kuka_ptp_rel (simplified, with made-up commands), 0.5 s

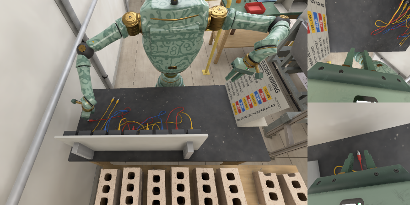R joints 78 65 -104 74 82 -79 136, 455 -604 78, 2 -49 -87, -100 -2 -2, 32. L joints 89 77 -73 121 142 -105 75, 373 293 313, -1 -34 -94, -5 -94 34, 26. Torso joints 378. Base. Camera 893 -73 969, -51 -6 -86, 0 100 -7

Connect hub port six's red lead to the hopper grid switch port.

R: PTP_REL {A1 -0.74, A2 -0.93, A3 -0.13, A4 -1.38, A5 -0.50, A6 0.72, A7 0.28}
L: PTP_REL {A1 0.00, A2 -0.12, A3 -0.02, A4 -0.08, A5 -0.01, A6 -0.03, A7 0.05}
